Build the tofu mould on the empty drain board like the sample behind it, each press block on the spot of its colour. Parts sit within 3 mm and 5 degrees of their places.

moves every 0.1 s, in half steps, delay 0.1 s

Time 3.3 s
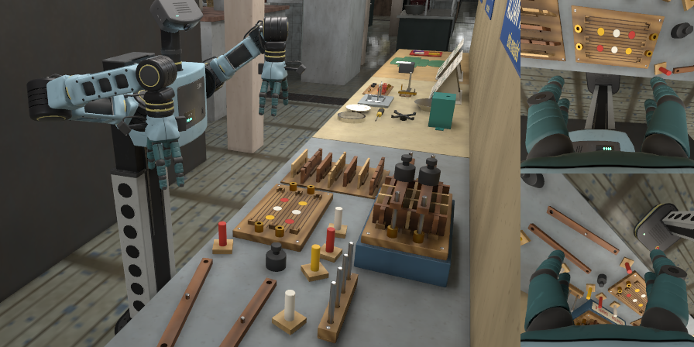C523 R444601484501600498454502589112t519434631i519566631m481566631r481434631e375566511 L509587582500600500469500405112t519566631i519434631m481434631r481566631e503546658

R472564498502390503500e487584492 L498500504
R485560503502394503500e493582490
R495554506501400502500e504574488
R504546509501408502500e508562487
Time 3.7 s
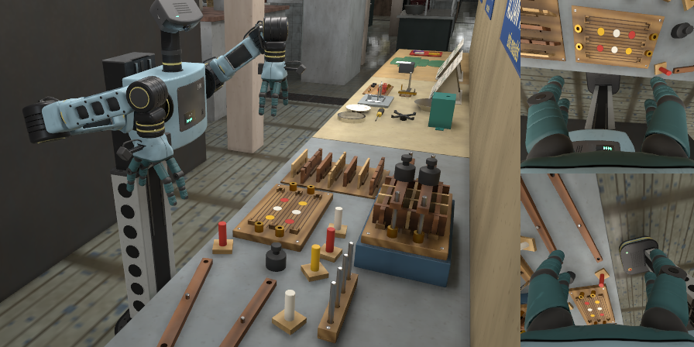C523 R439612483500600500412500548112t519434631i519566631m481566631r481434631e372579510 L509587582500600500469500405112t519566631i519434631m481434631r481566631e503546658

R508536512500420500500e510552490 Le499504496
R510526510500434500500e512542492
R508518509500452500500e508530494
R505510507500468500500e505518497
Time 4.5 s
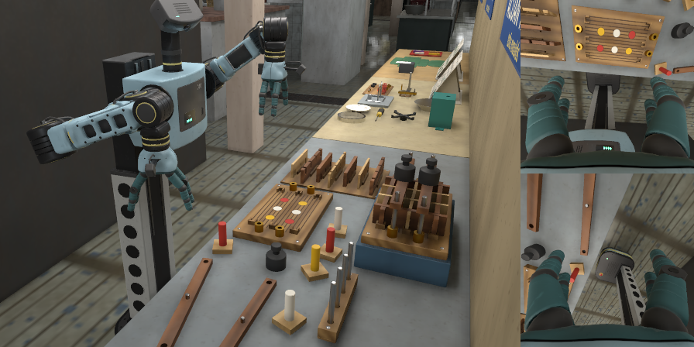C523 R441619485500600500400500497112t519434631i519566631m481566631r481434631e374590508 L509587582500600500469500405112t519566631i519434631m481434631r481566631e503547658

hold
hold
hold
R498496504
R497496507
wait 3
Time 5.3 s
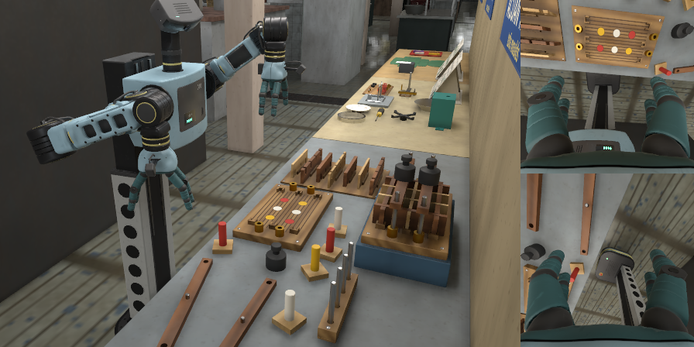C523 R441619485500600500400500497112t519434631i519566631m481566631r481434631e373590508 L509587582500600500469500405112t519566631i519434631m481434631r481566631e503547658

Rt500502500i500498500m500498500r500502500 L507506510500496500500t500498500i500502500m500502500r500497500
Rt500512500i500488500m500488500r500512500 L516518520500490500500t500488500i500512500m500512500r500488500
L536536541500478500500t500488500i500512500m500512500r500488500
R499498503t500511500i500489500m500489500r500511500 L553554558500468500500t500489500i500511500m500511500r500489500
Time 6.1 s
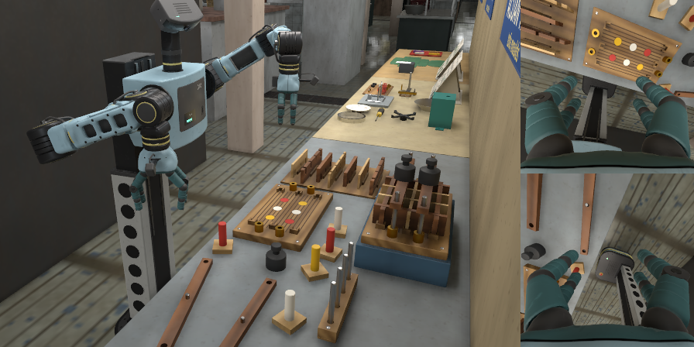C523 R441619485500600500400500497079t519454631i519548631m481548631r481452631e373590508 L520598593500600500490500400079t519547631i519452632m481452632r481548631e508550669

Rt500512500i500489500m500489500r500511500 L584588593500448500500t500489500i500511500m500511500r500489500
Rt500512500i500489500m500489500r500511500 L584588593502448499500t500489500i500511500m500511500r500489500
Rt500505500i500489500m500489500r500511500 L585588592502448499500t500488500i500512500m500512500r500488500
Rt500505500i500495500m500495500r500505500 L585588592501448497500t500489500i500512500m500512500r500488500
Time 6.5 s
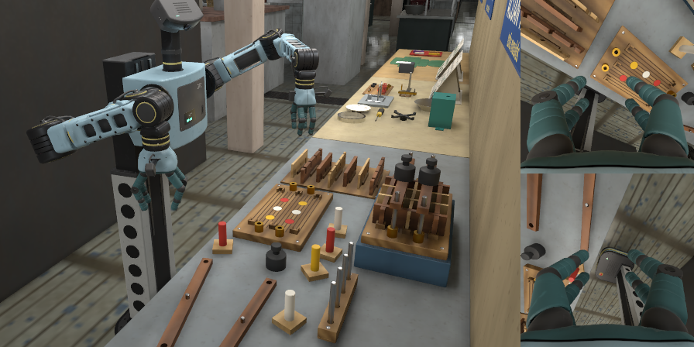C523 R441619485500600500400500497048t519469631i519534631m481534631r481466631e373590508 L535614609499600500523500403049t519531631i519466632m481466632r481534632e512555681

Ri500495500m500495500r500505500 L585584592501446497500t500494500i500507500m500507500r500493500
Rt500506499i500492498m500492498r500508498 L587578593501446497500t500496499i500506499m500506499r500494499
Rt500501500i500498500m500498500r500502500 L585570594500446500500t500496499i500505499m500505499r500495499e505534538
Ri500499500m500499500r500501500 L587560593500448500500t500493498i500510497m500510497r500490497e502526530
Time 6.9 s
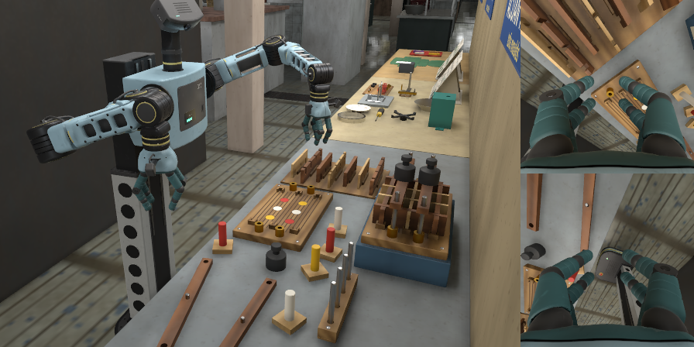C523 R441619485500600500400500497036t519474631i519526631m481526631r481474631e373590508 L549628623500600500550500413031t519523631i519475631m481475631r481525631e513562690

L587550593502448499500t500498499i500504499m500504499r500496499e501526526
L587538593501448497500t500502501i500500501m500500501r500501501e502524520
L587528593501448497500
L585518592501448497500i500498501m500498501
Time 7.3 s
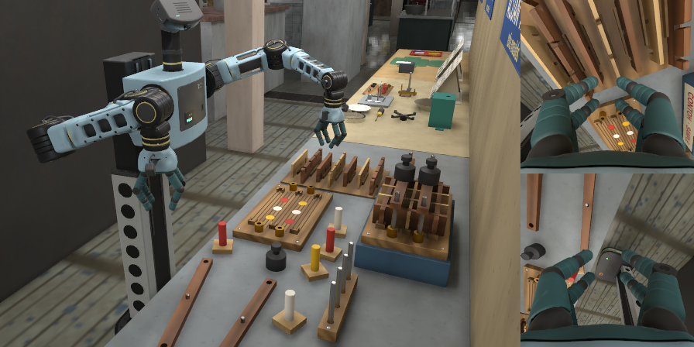C523 R441619485500600500400500497037t519473631i519527631m481527631r481473631e373590508 L563636637499600500573500431025t519520631i519480631m481480631r481520631e514567694

L584508590502448499500r500501500
L579502586502450499500
L570500576501456497500
L556498563501464497500
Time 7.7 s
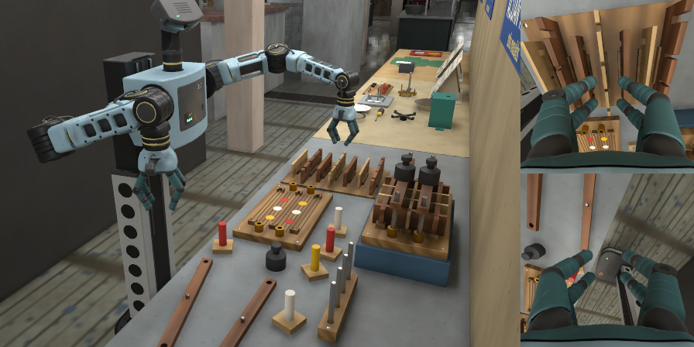C523 R441619485500600500400500497037t519473631i519527631m481527631r481473631e373590508 L575637650499600500587501451027t519522631i519478631m481478631r481522631e514570695

L541498545501474497500
L528498529500482500500
L514498517
hold
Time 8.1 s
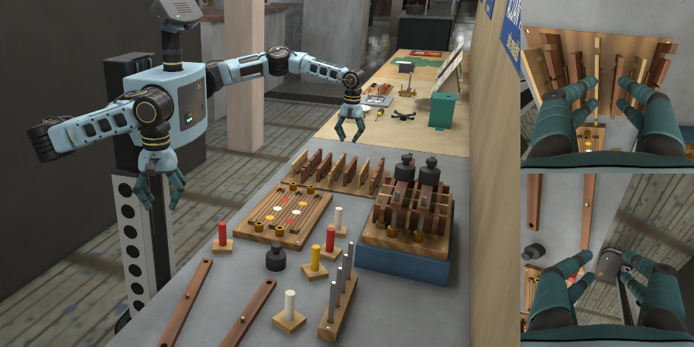C523 R441618485500600500400500497037t519473631i519527631m481527631r481473631e373590509 L583637658500600500594500467027t519522631i519478631m481478631r481522631e515573694

L501498504
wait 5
L497498502
hold
L498498504
hold
hold
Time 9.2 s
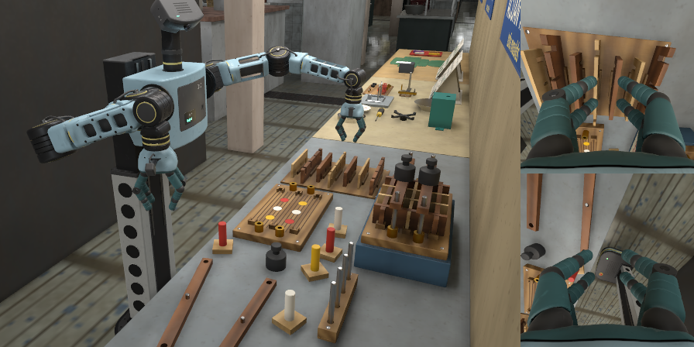C523 R441619485500600500400500497037t519473631i519527631m481527631r481473631e373590508 L584637659500600500595500469027t519522631i519478631m481478631r481522631e516573693

B504499498
B514498493
B527496486
L505504497 B537494481
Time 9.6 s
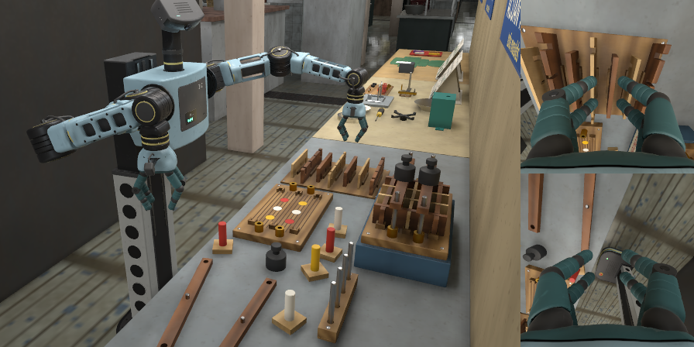C523 R442618484500600500400500498037t519473631i519527631m481527631r481473631e375590508 L587636656500600500595500467027t519522631i519478631m481478631r481522631e518573691

B542493479
B540493480
B531495484
B517497491
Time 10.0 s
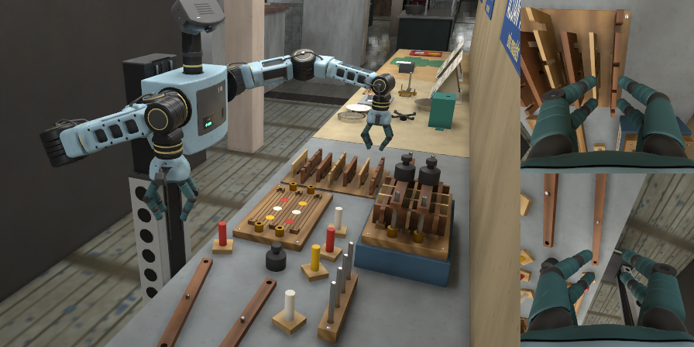C523 R451619473499600500400499504038t519473631i519527631m481527631r481473631e383590502 L605638636499600500592501462027t519522631i519478631m481478631r481522631e537573677

hold
hold
hold
hold
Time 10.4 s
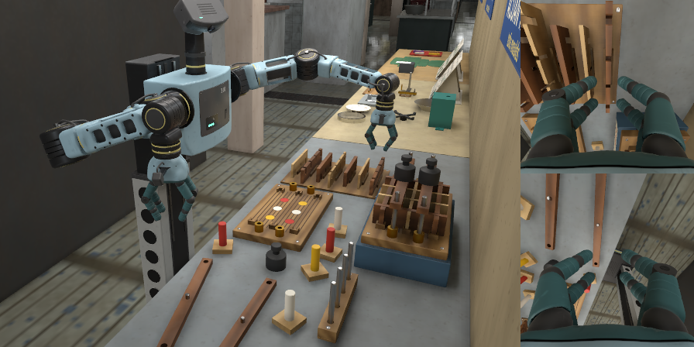C523 R449618473500600500400500505038t519473631i519527631m481527631r481473631e384590501 L606636634500600500592500461027t519522631i519478631m481478631r481522631e541572674

hold
hold
hold
hold
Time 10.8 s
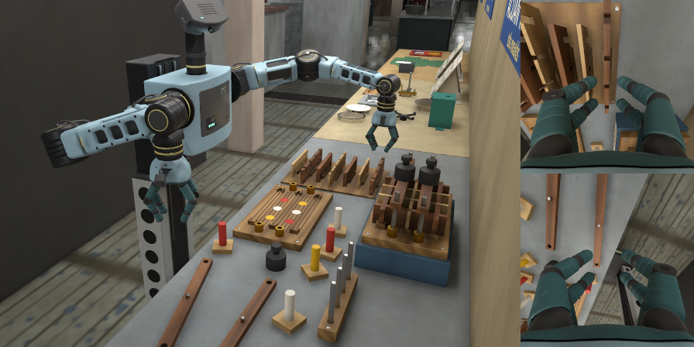C523 R450619472500600500400500505038t519473631i519527631m481527631r481473631e384590501 L607637633500600500592501461027t519522631i519478631m481478631r481522631e542573673

hold
hold
hold
L498508501
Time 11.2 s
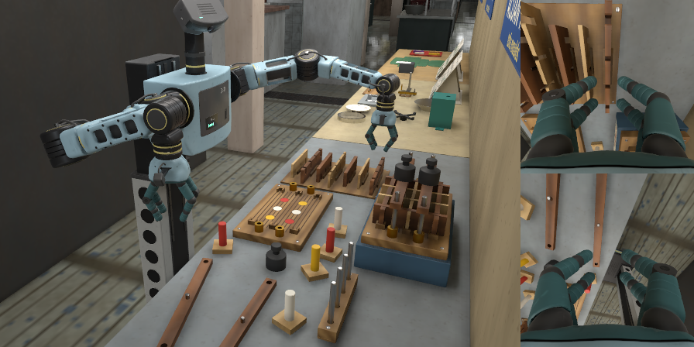C523 R450619472500600500400500505038t519473631i519527631m481527631r481473631e384590501 L607637633500600500592500461027t519522631i519478631m481478631r481522631e542573673

L497520503
L497540503
L498558504
L500566503
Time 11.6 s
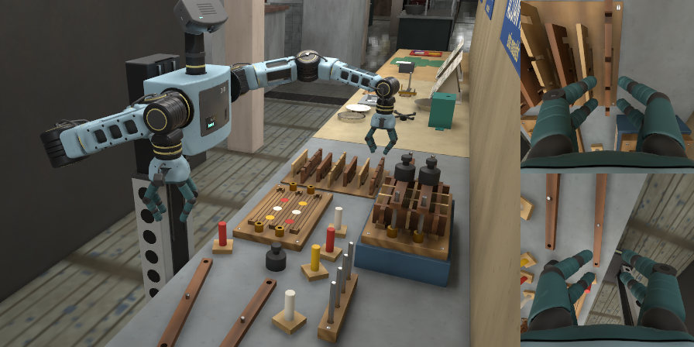C523 R450618472500600500400500505038t519473631i519527631m481527631r481473631e384590501 L606641633500600500592500461027t519522631i519478631m481478631r481522631e542574673

L500562503
L498548501
L497534503
hold
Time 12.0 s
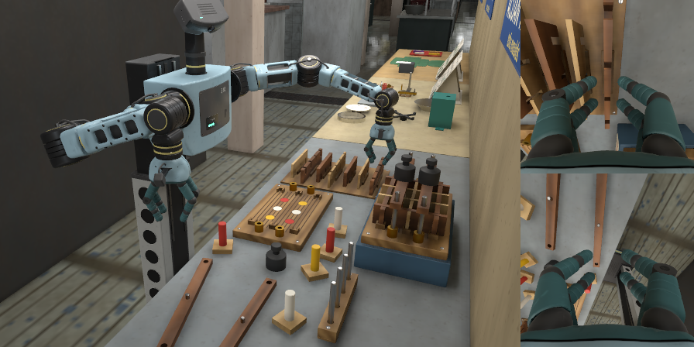C523 R450619472500600500400500505038t519473631i519527631m481527631r481473631e384590501 L607650634500600500592501461027t519522631i519478631m481478631r481522631e543578672

L497510503
hold
hold
hold
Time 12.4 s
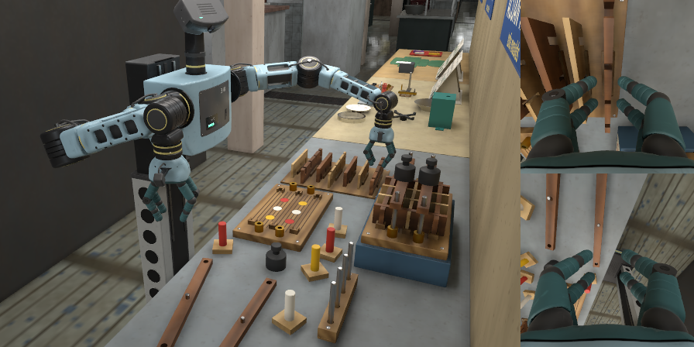C523 R450619472500600500400500505038t519473631i519527631m481527631r481473631e384590501 L606652634500600500592500461027t519522631i519478631m481478631r481522631e543579672

L498498501
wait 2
L501508502
L501518502
L501532502499500498500
L501542502
L498540501
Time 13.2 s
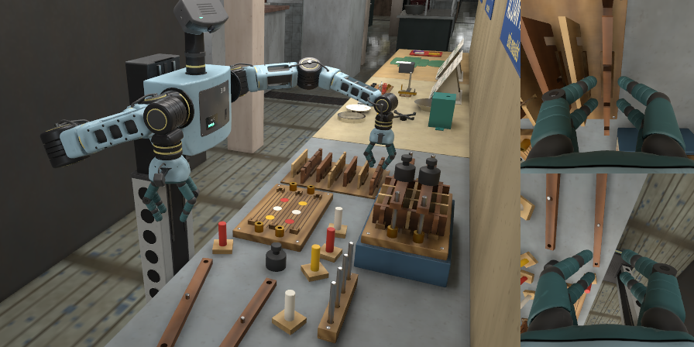C523 R450619472500600500400500505038t519473631i519527631m481527631r481473631e384590501 L607655633500600500592500461027t519522631i519478631m481478631r481522631e543581672

L498530501
L498518501
hold
hold
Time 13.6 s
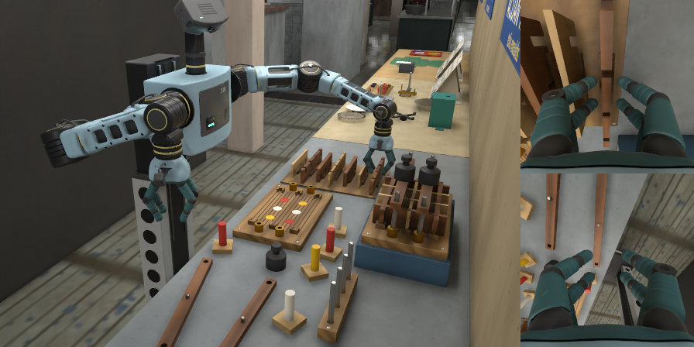C523 R450619472500600500400500505038t519473631i519527631m481527631r481473631e384590501 L607660633500600500592500461027t519522631i519478631m481478631r481522631e543583671

hold
hold
Lt500494500i500505500m500505500r500495500
hold
Lt500494500i500505500m500505500
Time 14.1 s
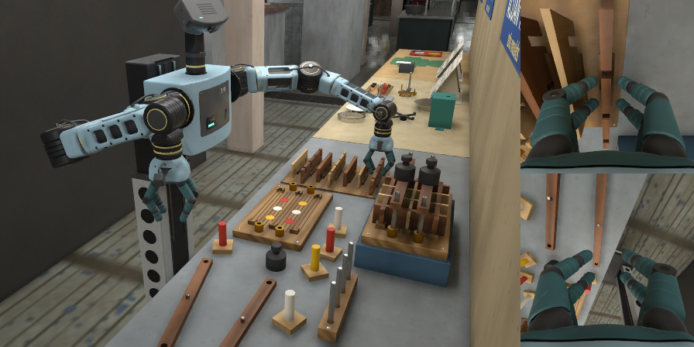C523 R450619472500600500400500505038t519473631i519527631m481527631r481473631e384590501 L607661633500600500592500461022t519519631i519480631m481480631r481520631e543584671

Lt500494500i500505500m500505500r500495500
Lt500494500i500505500m500505500r500495500
Lt500494500i500505500m500505500
Lt500494500i500505500m500505500r500495500
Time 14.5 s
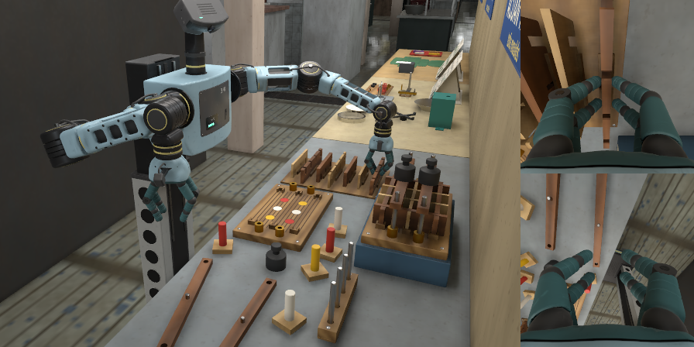C523 R450619472500600500400500505038t519473631i519527631m481527631r481473631e384590501 L607660633500600500592500461010t519512632i519486631m481486631r481514631e543584671

Lt500500499i500500499m500500499r500495500
Lt500500499i500500499m500500499r500495500
Lt500492497i500510496m500510496r500493497
Lt500482492i500525489m500524489r500480489
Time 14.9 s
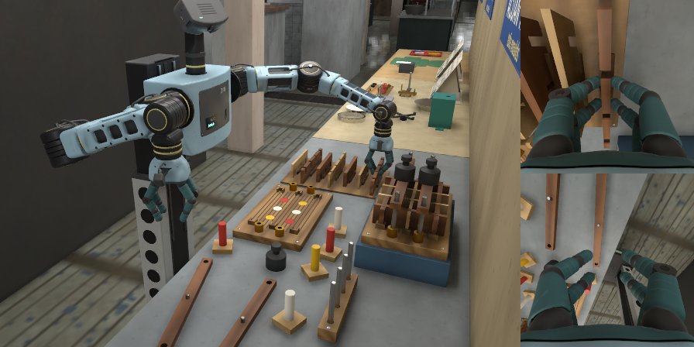C523 R450619472500600500400500505038t519473631i519527631m481527631r481473631e384590501 L607660633500600500592500461010t519511631i519485631m481485631r481511631e543584671

Lt500475487i500536479m500535479r500469479
L497492503t500474485i500538476m500537476r500467477
L497482503t500475485i500537476
L494462499
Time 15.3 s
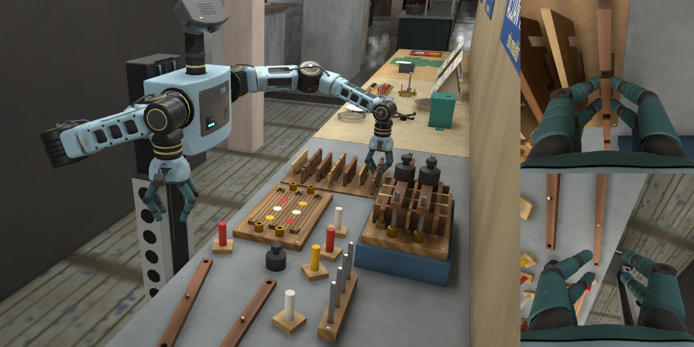C523 R450619472500600500400500505038t519473631i519527631m481527631r481473631e384590501 L607660633500600500592500461005t519509631i519487631m481488631r481510630e543584671

L488440492
L472426476
L450424455
L429432436
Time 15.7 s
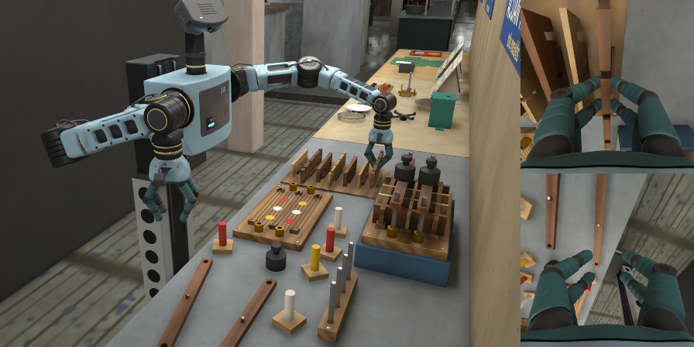C523 R450618472500600500400500505038t519473631i519527631m481527631r481473631e384590501 L605651631501600500592499461005t519509631i519487631m481488631r481510630e543579673

L413446419500500503500e493454498
L403462411e492460494
L398474405498500504500e494466484
L396484402e498474473
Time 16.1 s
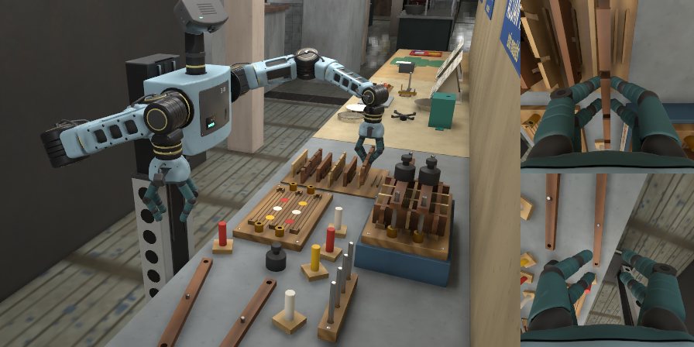C523 R450619472500600500400500505038t519473631i519527631m481527631r481473631e384590501 L592643619500600500592500461005t519509631i519487631m481488631r481510630e541572674

L396492402e499478464
L394496403
L394498403497500503500
L393498402
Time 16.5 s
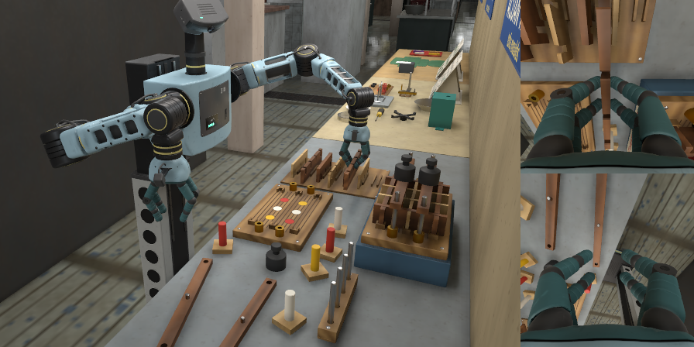C523 R450619472500600500400500505038t519473631i519527631m481527631r481473631e384590501 L576642603500600499592500461005t519509631i519487631m481488631r481510630e541568670

L394500403497500503500
L394500403498500504500
L394500403
L394500403e489490418
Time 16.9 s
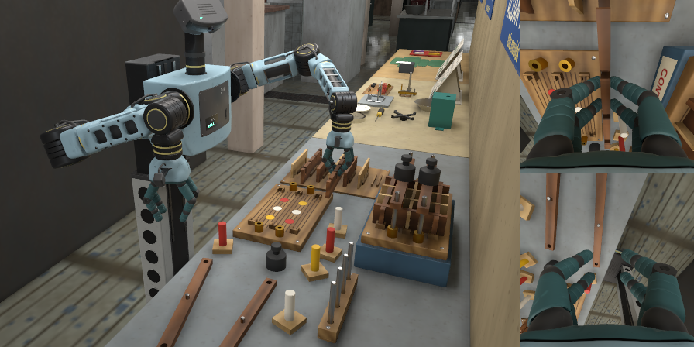C523 R450619472500600500400500505038t519473631i519527631m481527631r481473631e384590501 L561642589499600498592500461005t519509631i519487631m481488631r481510630e541566661

L395500405497500503500e485492416
L402506410e482496416
L411512420
L428522435497500503500
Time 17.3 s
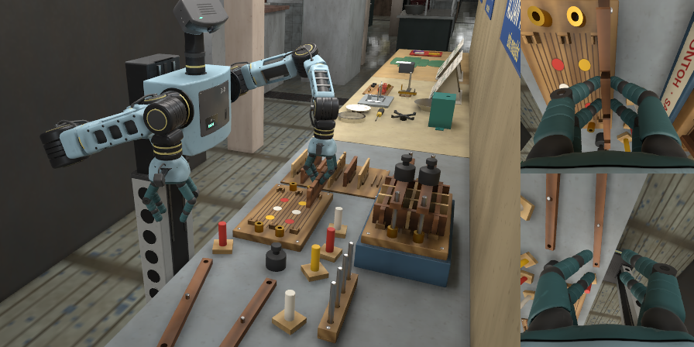C523 R450619472500600500400500505038t519473631i519527631m481527631r481473631e384590501 L544643572498600498592501461005t519509631i519487631m481488631r481510630e539565648

L449530454
L468534474
L483532488
L493524498
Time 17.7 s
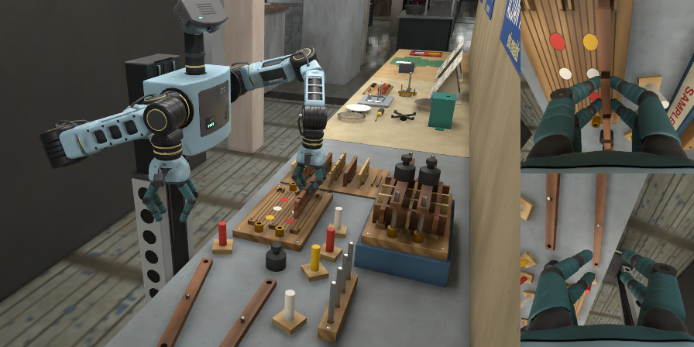C523 R450619472500600500400500505038t519473631i519527631m481527631r481473631e384590501 L535647564497600497592502461005t519509631i519487631m481488631r481510630e537567639

hold
hold
hold
hold
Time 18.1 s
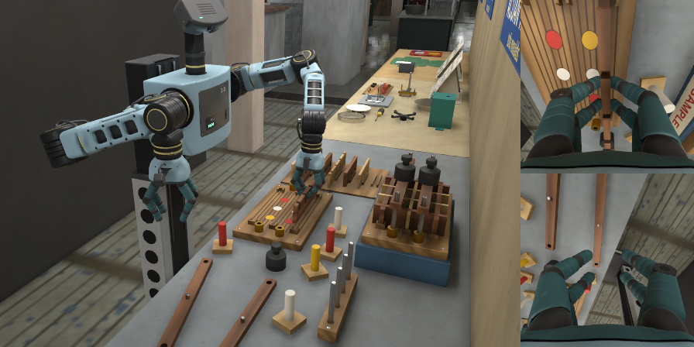C523 R450619472500600500400500505038t519473631i519527631m481527631r481473631e384590501 L535650564497600497592502461005t519509631i519487631m481488631r481510630e537568637

hold
L500500503500502500500
L501502502499504498500i500537475r500468478
L502504499
L503504497499504498500
L503506500499504498500
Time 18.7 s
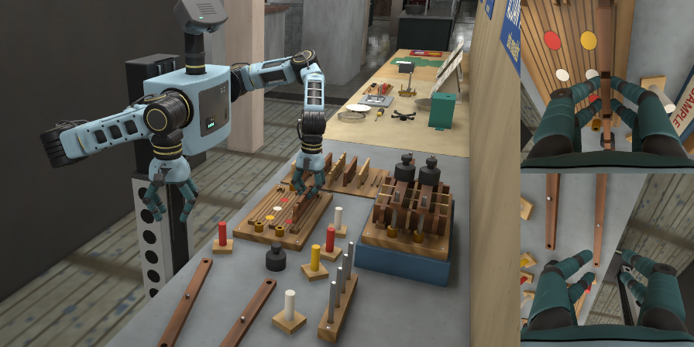C523 R450619472500600500400500505038t519473631i519527631m481527631r481473631e384590501 L535650563497600497592501460005t519509631i519487631m481488631r481510630e537568637

L501508502
L500512503
L500512503
L501512504
